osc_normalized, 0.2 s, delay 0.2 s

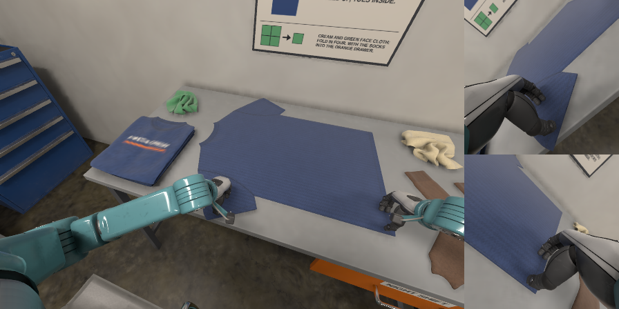R 548 -304 846, 0 0 -100, 100 0 0, 48, tips 15 15 124, 21 78 125, 4 78 125. L 426 169 846, 0 0 -100, -100 0 0, 47, tips 15 -15 124, 21 -78 125, 4 -78 125. Base. Head 20 46. Camera 134 28 1392, 66 24 -72, 34 -94 0

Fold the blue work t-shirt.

[0.006, -0.005, -0.021, 0.000, 0.000, 0.000, 0.00, 0.000, 0.000, 0.000, 0.000, 0.000, 0.000, 0.000, 0.000, 0.000, 0.003, 0.001, -0.024, 0.000, 0.000, 0.000, 0.00, 0.000, 0.000, 0.000, 0.000, 0.000, 0.000, 0.000, 0.000, 0.000, 0.000, 0.000, 0.000, 0.000, 0.000]
